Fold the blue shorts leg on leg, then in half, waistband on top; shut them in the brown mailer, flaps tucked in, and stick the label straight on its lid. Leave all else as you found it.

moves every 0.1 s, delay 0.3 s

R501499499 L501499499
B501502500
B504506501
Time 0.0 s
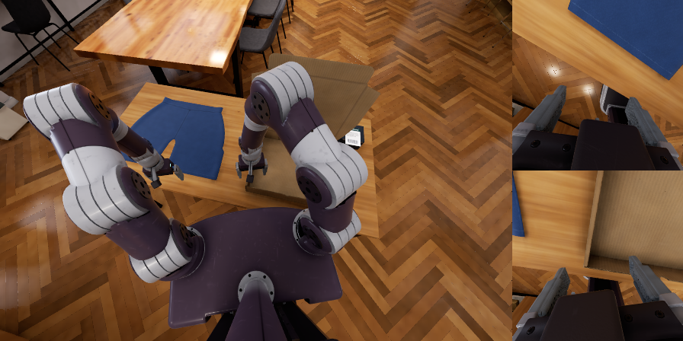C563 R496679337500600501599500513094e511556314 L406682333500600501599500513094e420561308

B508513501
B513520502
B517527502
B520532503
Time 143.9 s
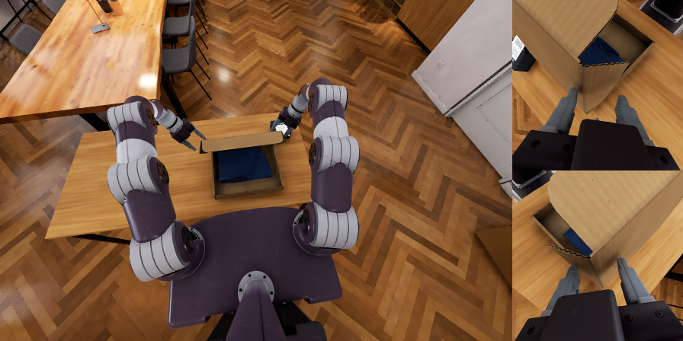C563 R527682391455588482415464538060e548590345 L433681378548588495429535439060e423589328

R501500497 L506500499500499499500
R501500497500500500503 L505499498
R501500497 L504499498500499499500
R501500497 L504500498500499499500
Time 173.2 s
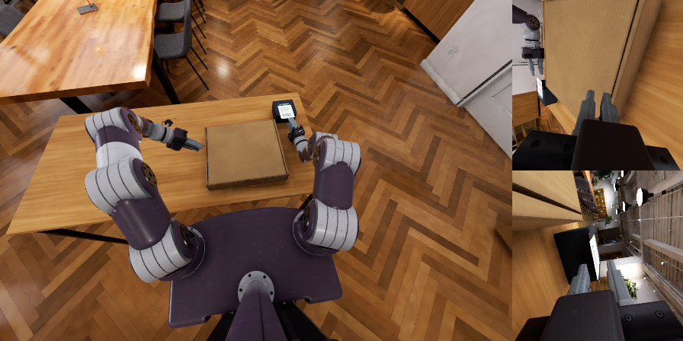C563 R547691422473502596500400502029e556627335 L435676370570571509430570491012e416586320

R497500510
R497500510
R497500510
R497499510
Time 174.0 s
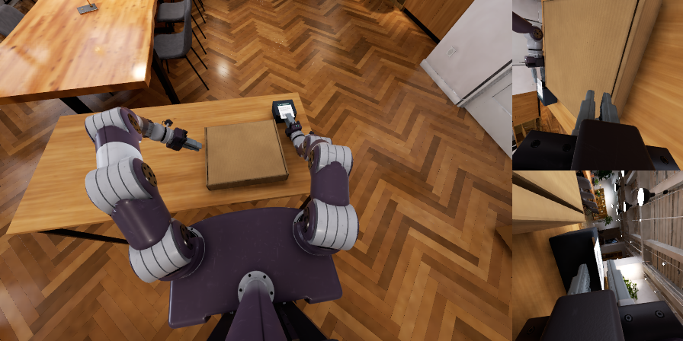C563 R544693432473502596500400502029e553634337 L435676370570571509430570491012e416586320

hold
hold
hold
R500498499501500500493
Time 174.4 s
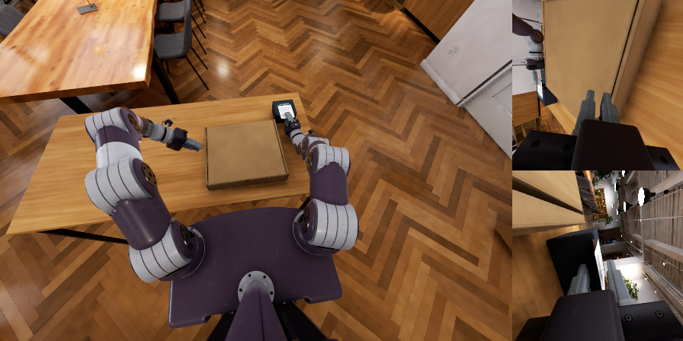C563 R544693434473502596500400502029e553636337 L435676370570571509430570491012e416586320

R500497500
R500497501500500500494
R500497501
hold
hold
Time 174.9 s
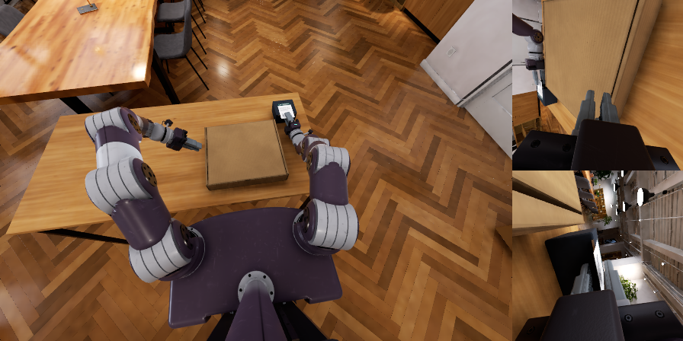C563 R544693434473502596500400502016e553636337 L435676370570571509430570491012e416586320

R500498499500500500494
hold
R500499499
hold
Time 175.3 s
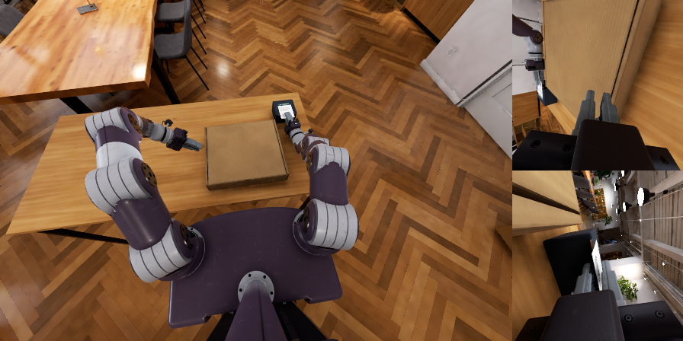C563 R544692434473502596500400502010e553635337 L435676370570571509430570491012e416586320

hold
hold
R500499499500500500503
hold
R500498499500500500495
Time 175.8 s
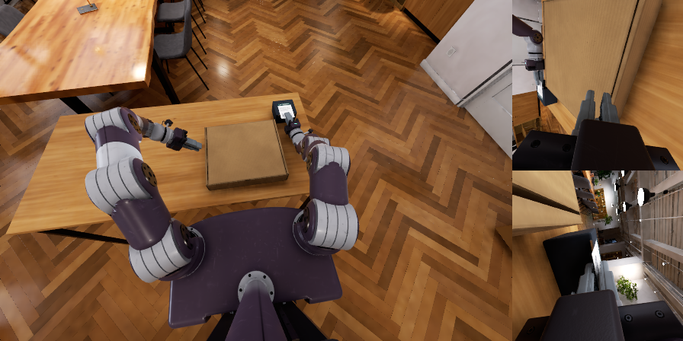C563 R544692434473502596500400502010e552635337 L435676370570571509430570491012e416586320

hold
hold
R500499498500500500497
hold
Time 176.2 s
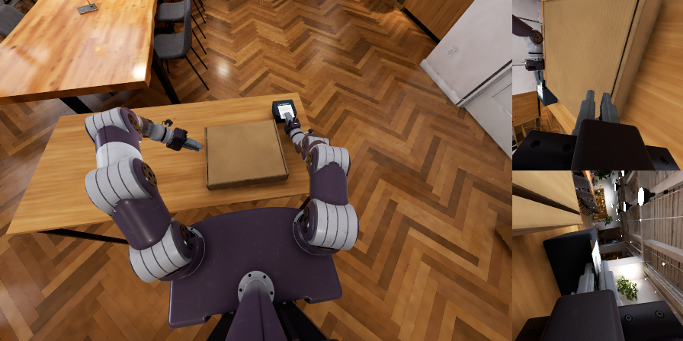C563 R544692434473502596500400502007e552635337 L435676370570571509430570491012e416586320

hold
hold
hold
R500497498501500500504
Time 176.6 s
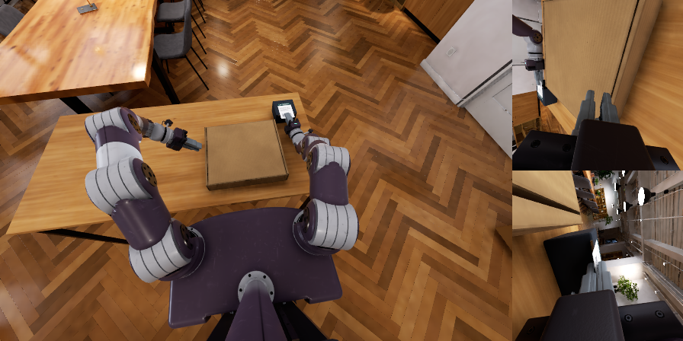C563 R544693434473502596500400502005e552635337 L435676370570571509430570491012e416586320

R500495497
R500494495
R500492494
R501490493
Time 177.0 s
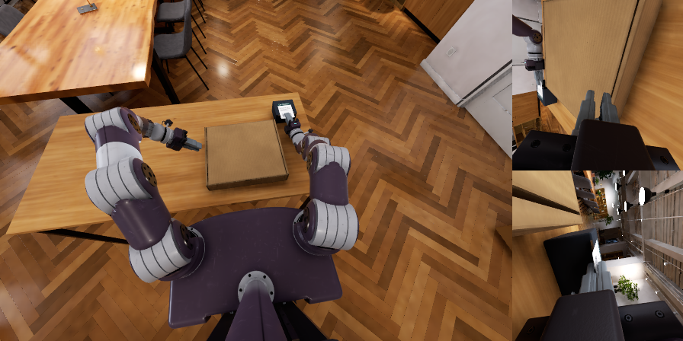C563 R544693434473503596500400503005e552634337 L435676370570571509430570491012e416586320

R501488494
R501487495
R501490495
R501489496
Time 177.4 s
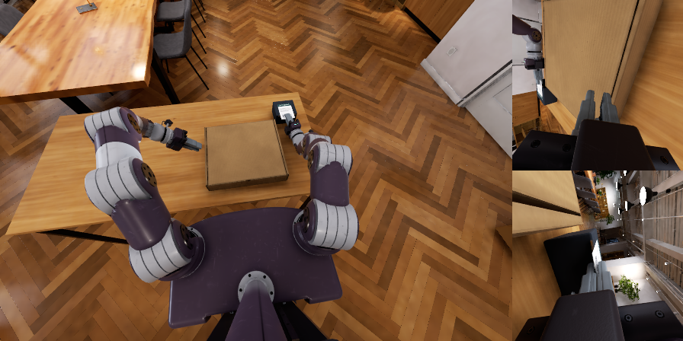C563 R544692432473503596500400504005e552632336 L435676369570571509430570491012e416586319

R501489497
hold
R500491498
hold
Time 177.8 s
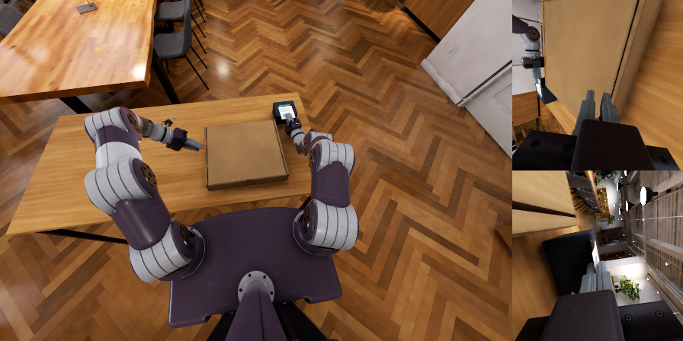C563 R544690430473505596500400505005e553629336 L435676369570571509430570491012e416586319

hold
R500492499
hold
R500494500
R500496502
R500497503
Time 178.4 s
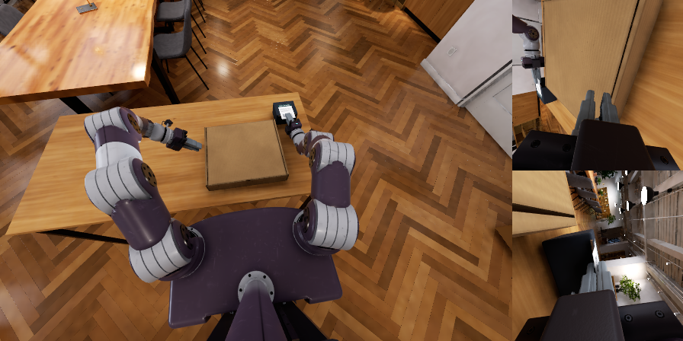C563 R544690430473505596500400505005e553629337 L435676369570571509430570491012e416586319

R499499504
R499500505
R499501505
R499502504
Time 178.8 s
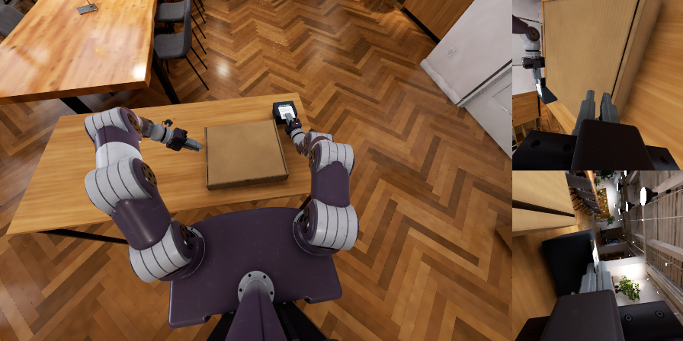C563 R544691432473504596500400504005e553631338 L435676370570571509430570491012e416586320

R499502503
R499502502
hold
R498499502
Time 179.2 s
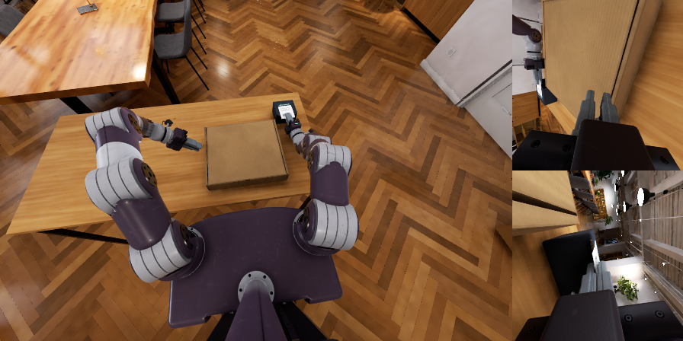C563 R544692434473502596500400502005e553635337 L435676370570571509430570491012e416586321

R498499502
hold
hold
hold
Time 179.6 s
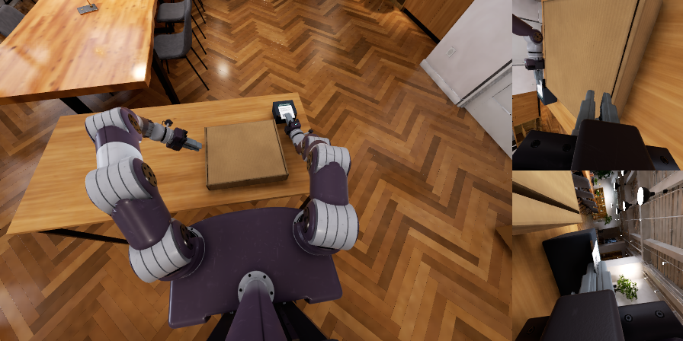C563 R544692434474502596500400502005e552635338 L435676370570571509430570491012e416586321

R498498501
R498498500
R498498499
R498498498
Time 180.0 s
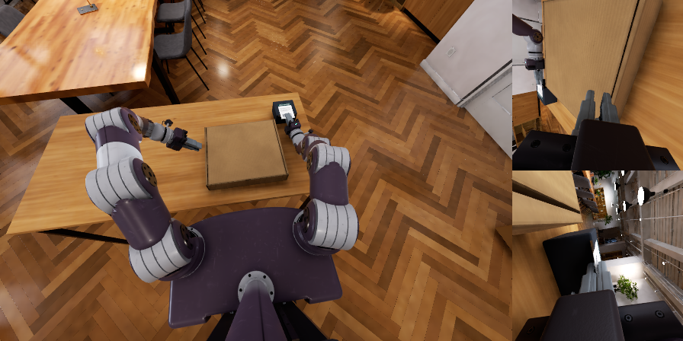C563 R544693434474502596500400502005e552635338 L435676370570571509430570491012e416586321

R499498497
hold
R499498496
hold
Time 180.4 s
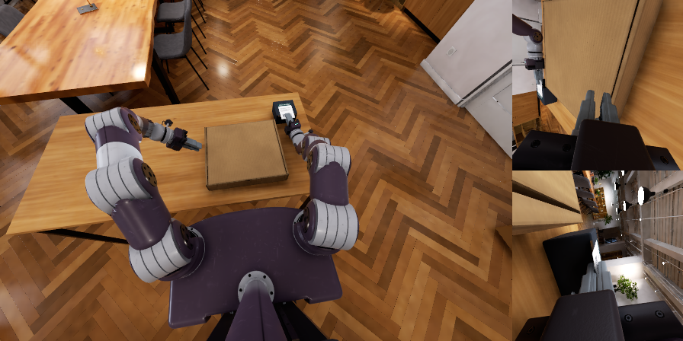C563 R544693433474502597500400502005e552635337 L435676370570571509430570491012e416586320

R499498495
hold
hold
hold
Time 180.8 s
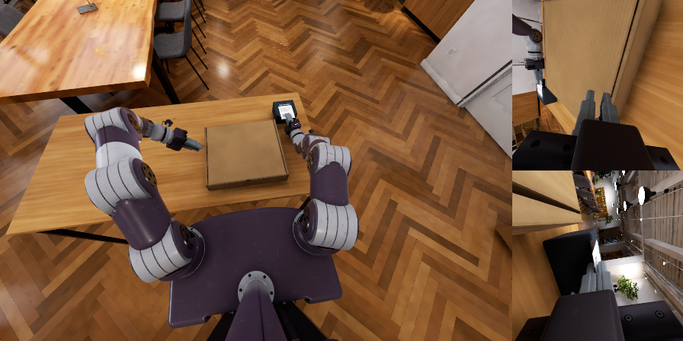C563 R544693433474503596500400503005e552634337 L435676369570571509430570491012e416586320

R499498494
R499498493
R499498492
R500498492
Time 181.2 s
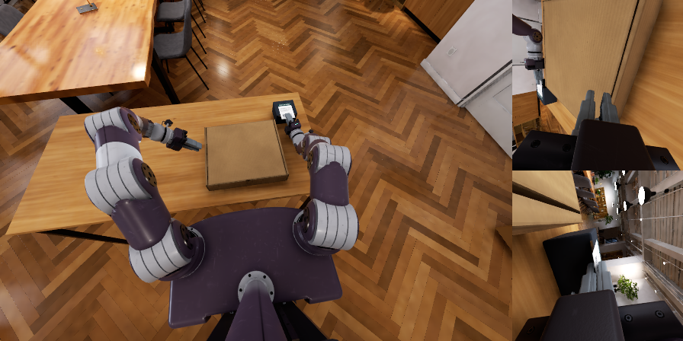C563 R544693433474503596500400503005e552634336 L435676369570571509430570491012e416586319

R500498492
R500498493
hold
R500498494
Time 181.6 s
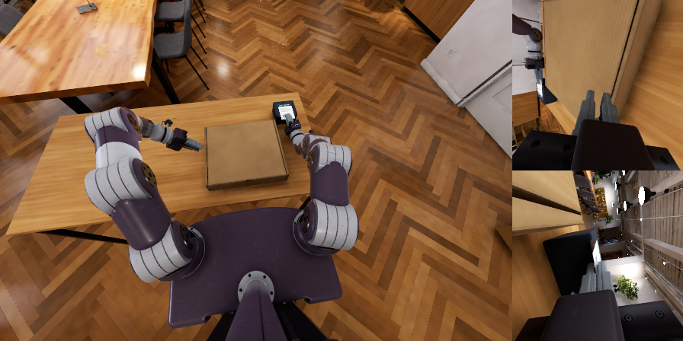C563 R544693431474503596500400503005e553633336 L435676369570571509430570491012e416586319

hold
hold
hold
R499498495
